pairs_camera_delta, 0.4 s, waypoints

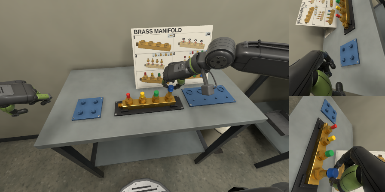R 113 -40 509, 8 39 92, -97 -16 15, 11, tips 15 28 124, 16 62 125, 7 45 62, -10 43 56, -22 42 51. L -368 40 406, -23 41 88, -80 44 -41, 22, tips 17 -21 106, 17 -73 107, 6 -43 74, -10 -40 66, -21 -39 60. Base. Head -7 47. Camera 1347, 0 -68 -74

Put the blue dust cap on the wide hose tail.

R: position x=-1 y=+14 z=+16 rotation rx=-0.1 ry=+0.0 rz=+0.0 grip=-11 thumb thumb_x=+1 thumb_y=+11 thumb_z=-2 index index_x=+2 index_y=-10 index_z=-3 middle middle_x=+0 middle_y=+0 middle_z=+0 ring ring_x=+0 ring_y=+0 ring_z=+0 little little_x=+0 little_y=+0 little_z=+0 | L: position x=+0 y=+0 z=+0 grip=+1 thumb thumb_x=+0 thumb_y=+0 thumb_z=+0 index index_x=+0 index_y=+0 index_z=+0 middle middle_x=+0 middle_y=+0 middle_z=-1 ring ring_x=+0 ring_y=+0 ring_z=+0 little little_x=+0 little_y=+0 little_z=+0 | base forward=+0 left=+0 turn_left=+0.0 | head pan=-0.1 tilt=+0.0
